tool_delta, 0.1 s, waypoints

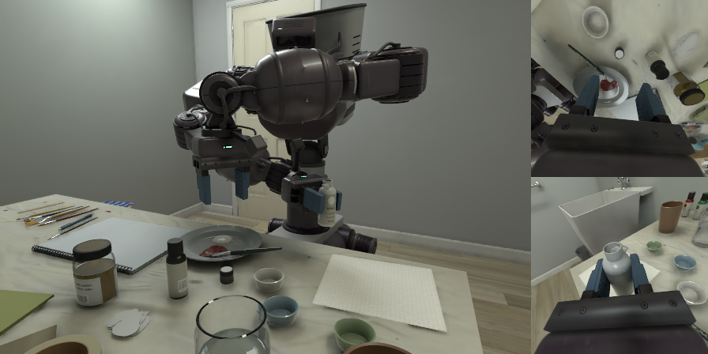R 123 179 612, 48 10 -87, -88 0 -48, 33. L -77 145 553, 0 100 -1, -89 -1 -46, 58. Camera 318, 0 20 98, 100 1 0

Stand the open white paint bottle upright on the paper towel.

R454475545503500501492 L500500500500500498500
